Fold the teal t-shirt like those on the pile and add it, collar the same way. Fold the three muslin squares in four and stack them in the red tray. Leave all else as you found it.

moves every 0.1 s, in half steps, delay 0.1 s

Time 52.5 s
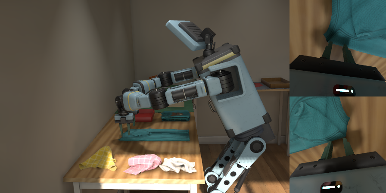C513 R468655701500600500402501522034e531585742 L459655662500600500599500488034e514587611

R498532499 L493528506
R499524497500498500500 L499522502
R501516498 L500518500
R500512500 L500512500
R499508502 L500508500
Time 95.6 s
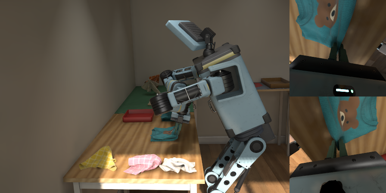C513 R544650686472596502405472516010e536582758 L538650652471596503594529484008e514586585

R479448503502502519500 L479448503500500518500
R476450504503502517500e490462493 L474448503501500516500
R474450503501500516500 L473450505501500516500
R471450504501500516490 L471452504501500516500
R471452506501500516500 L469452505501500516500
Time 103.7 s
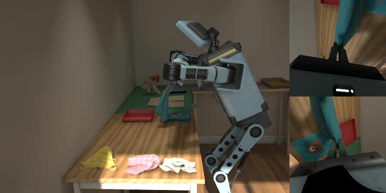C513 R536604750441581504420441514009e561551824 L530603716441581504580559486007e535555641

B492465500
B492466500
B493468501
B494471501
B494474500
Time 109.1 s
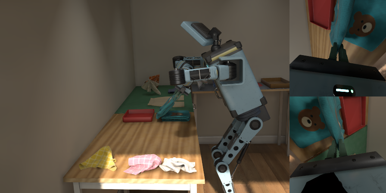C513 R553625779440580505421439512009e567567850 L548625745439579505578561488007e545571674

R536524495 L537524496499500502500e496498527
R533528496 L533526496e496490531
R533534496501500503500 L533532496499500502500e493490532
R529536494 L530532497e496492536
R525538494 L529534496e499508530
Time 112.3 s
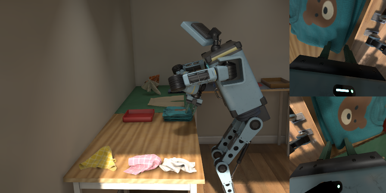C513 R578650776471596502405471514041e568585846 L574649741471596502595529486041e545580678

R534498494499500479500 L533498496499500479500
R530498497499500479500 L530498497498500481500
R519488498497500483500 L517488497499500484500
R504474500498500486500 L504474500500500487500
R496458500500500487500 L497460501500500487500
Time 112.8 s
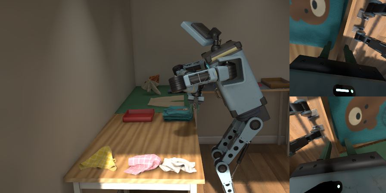C513 R585648775488599500402488514041e568584848 L580647740488599501598512486041e545579675

R494450499501500489500e497460507 L495452502499500488500e498462486
R494456499499500493500e497464507 L493456501500500491500e499464488
R496468500498500495500 L493466501
R497484501 L496484500499500497500
hold
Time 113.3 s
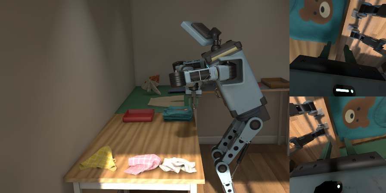C513 R584637775496600500401496514041e568577850 L579636740496600501599504486041e545572672

hold
hold
hold
R481500511501500498500 L480500495
R458500524 L457500493
R436500536 L434502489499500497500
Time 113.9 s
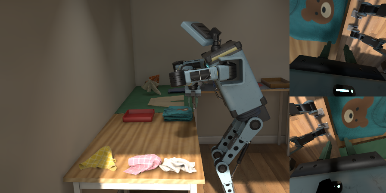C513 R581637776497600500401497514041e570576853 L576636740496600500599504486041e546572669

R424502543499500497500 L420504486500500496500
R423502545 L417504485
R429502542499500497500 L421504484501500498500
R435504538e517490524 L425506484
R441510536 L430512484499500497500
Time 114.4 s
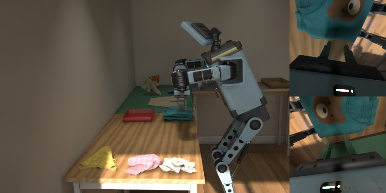C513 R562637788500600499401500514041e577574864 L555637736499600500599501486041e549571659

R448526535 L432528481
R456542532 L438542481e504512491
R470548521 L457546488
R484546510 L479544497
R493540501 L495538502
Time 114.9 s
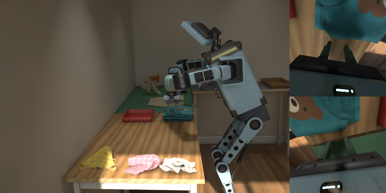C513 R550647795500600500401500514041e579578866 L540647732501600500599499486041e549575658

R495528496500500500500 L497526505
R499516488 L501516512
R500506482 L502506519
R497502479 L504500524
R496500476 L502500528
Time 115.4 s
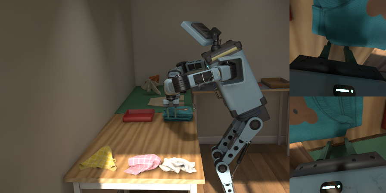C513 R550652793500600500401500514041e577581863 L539652736500600500599500486041e548578662

R497500479 L502502523
R500498487 L502500514
R501494503 L500494496
R503486517 L498486481
R501474516e507478514 L497474483
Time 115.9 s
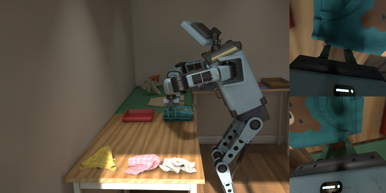C513 R549651790500600500401500514041e576580862 L540651738500600499599500486041e548577663

R502462505 L500462491
R502452501 L500450496e500468491
R500446500 L499446497e499464493
R500450500 L500450500
R500464500 L502464501500500500500
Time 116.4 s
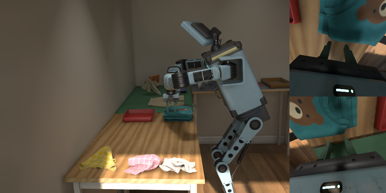C513 R549639792500600500401500514041e576573864 L540639736500600500599500486041e548570660

R500482500 L500482500
hold
R500500500
hold
hold
B500501500
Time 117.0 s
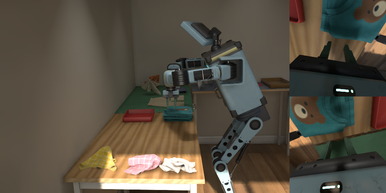C513 R549636792500600500401500514041e576572864 L540635736500600500599500486041e548569660

B501504500
L500500500 B501506500
B501508500
B501511500
B502513500
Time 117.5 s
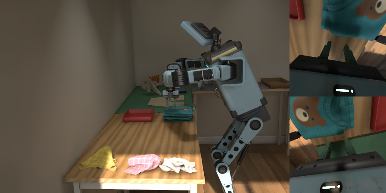C513 R548636788500600500401500514041e575572860 L539635733500600500599500486041e547569657

B503515500
B503517500
B503520500
B503522500
B503524500
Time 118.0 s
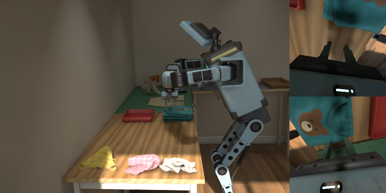C513 R546636779500600500401500514041e573572851 L536635723500600500599500486041e545569647

B504525500
B504527501
B504529501
B504530500
B505532500
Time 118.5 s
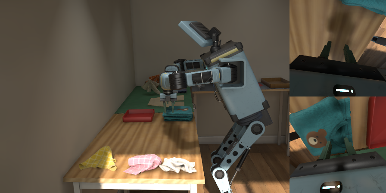C513 R542636763500600500401500514041e569572836 L532635708500600500599500486041e541569632

B505534500
B505535500
B506536500
B506537500
B506537500
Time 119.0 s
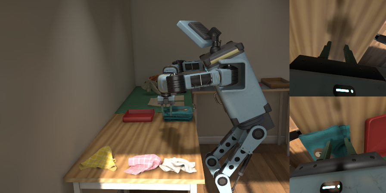C513 R536636745500600500401500514041e563572817 L527635689500600500599500486041e535569613

B506538500
B506539500
B505540501
B505540501
B506540500
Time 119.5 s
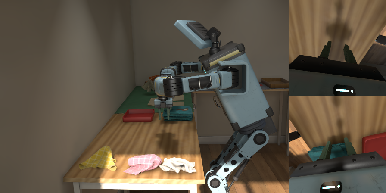C513 R531636723500600500401500514041e558572796 L521635668500600500599500486041e530569592

B506540500
B506540500
B506540500
B506539500
B506538500
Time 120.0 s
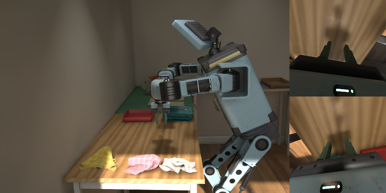C513 R525636702500600500401500514041e552572774 L516635647500600500599500486041e524569571

B506538500
B506537500
B505537501
B505535501
B505534500
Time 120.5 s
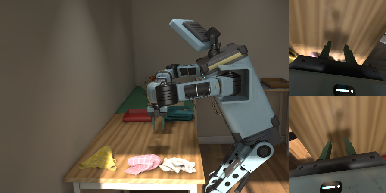C513 R520636682500600500401500513041e546572755 L510635627500600500599500486041e519569551

B505533500
B505531500
B504529500
B504528500
B504526500
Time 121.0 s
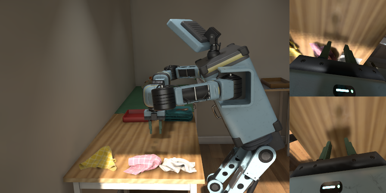C513 R515636666500600500401500513041e542572738 L506635610500600500599500486041e515569534

B504524500
B503522500
B503520500
B503518500
B502516500
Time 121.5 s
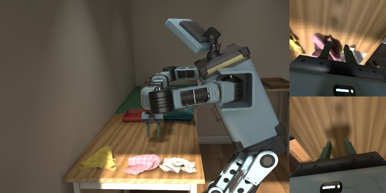C513 R512636654500600500401500513041e539572727 L503635599500600500599500486041e512569523

B502514500
B502511500
B501509500
B501506500
B501504500
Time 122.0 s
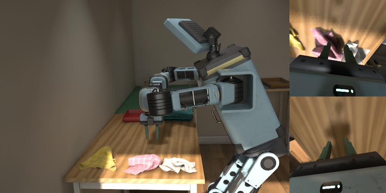C513 R511636649500600500401500513041e537572721 L501635593500600500599500486041e510569517

hold
hold
hold
hold
hold
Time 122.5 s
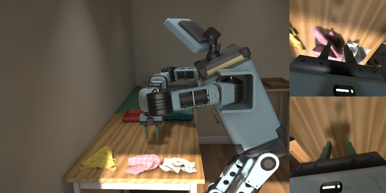C513 R511636649500600500401500513041e537572721 L501635593500600500599500486041e510569517

R485500480500496500500 L485500484500504500500
R471500458500492500497 L472500467500510500497
R456502435500490500500 L456502448500516500500
R443504420500486500500 L447504439500522500496
R441506414500484500500 L443504438500524500500
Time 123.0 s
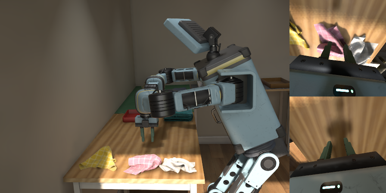C513 R501636636500600500400500505038e529573708 L492636583500600500597500475036e513569509

R444508418499484502496e463502409 L446504441500524500500
R447510421499486502500e471502413 L450504447500522500500
R448512424499486502500e476504411 L454506452500522500496
R450514428499484502500 L458510458500522500500
R449516429499484502496 L461512461500522500500
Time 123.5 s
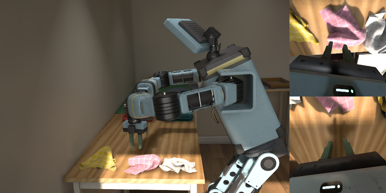C513 R487639614500600500400500491034e521575683 L479637569500600500589500455032e516569503

R449526429499486502500 L463524467500522500500
R449534429499488502500 L464536469499518502496
R455542436499488502500 L466548473499516502500e498514504
R463548447499488502500 L475554479500516500500
R477546469501490503500 L485552489500512500500
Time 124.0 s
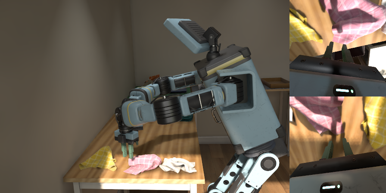C513 R475649597501600499402501479030e522581657 L469648561501600500580499440028e516574503

R490542489501494503500 L495546496502508501500
R496536500 L498538499
R497530501 L500532500
R500522500 L500526500
R500516500 L500516500
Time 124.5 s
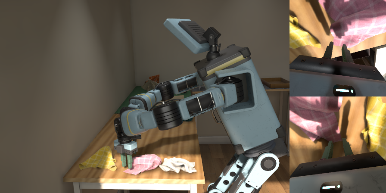C513 R473658595500600500403500476030e524586652 L469658561500600500578500437028e516579504

L500508500
R500502500
L500500500
hold
hold
hold
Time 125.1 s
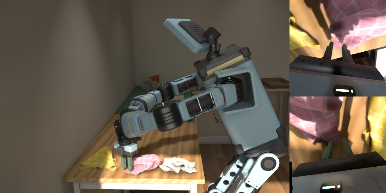C513 R473659595500600500403500476030e524587651 L469659561500600500578500437028e516579505

R502502501 L502502501
R504506502 L504504502
R505512503 L504508500
R505516503 L503510499
R504516502 L502512501
R500516500 L502514501
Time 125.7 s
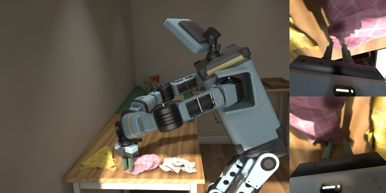C513 R474662596500600500403500476030e524589652 L469661561500600500578500437028e517581505

R500512500 L500512500
R500508500 L500508500
R500504500
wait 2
L501504498
R503504499500500500493 L504504497498500499495
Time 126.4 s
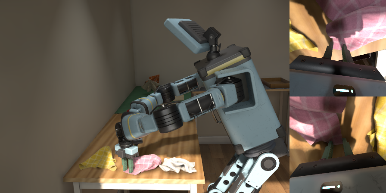C513 R474663596500600500403500476030e525589651 L469662561500600500578500437028e517581505

R504504500e498494504
R505504503500500500490 L504504497500500500495
L504504495
R504504502500500500494 L504504495500500500495
L504504495
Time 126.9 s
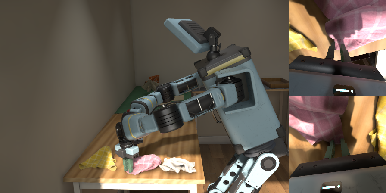C513 R475664596500600500403500476014e524588653 L470662560500600500578500437014e517581504

R504504502500500500497 L504504495500500500496
R504504502 L504504495
R504504502500500500497 L504504495499500497497
R504504500 L504504495
R504504500 L504504497500500500500
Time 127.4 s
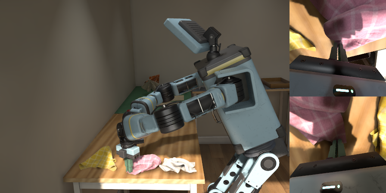C513 R476664596500600500403500476004e524588654 L471662560500600500578500437005e517581503

hold
R502504501
hold
R502504501500500500495 L501504498498500499495
hold
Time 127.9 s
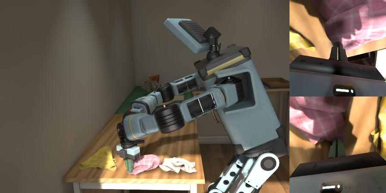C513 R477664596500600499403500476003e524588655 L471662559500600500578500437005e518581503

hold
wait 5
R500500500
R500494500
R500490500
R498488499500500500513
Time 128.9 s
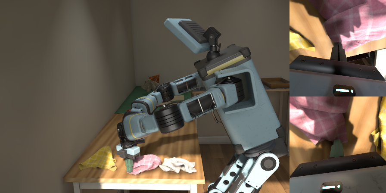C513 R477663596500600500403500476000e524588655 L471662559500600500578500437002e518581503

R497490496
R496494494500500500522
R496496489
R496498489500500500503
R496500489
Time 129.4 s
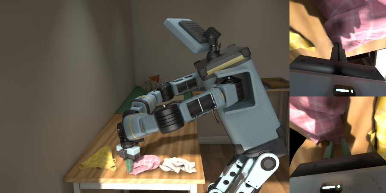C513 R476661595500600499403500476027e524587653 L471662559500600500578500437002e518581503

R497500492
hold
hold
hold
R497502505501500498500
R498504510
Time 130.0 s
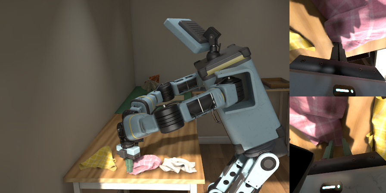C513 R476660594500600499403500476027e524587651 L471662559500600500578500437002e518581503

R499506511502500496500
R499508511500500496500
R499512506500500496500
R498514504
R500510500
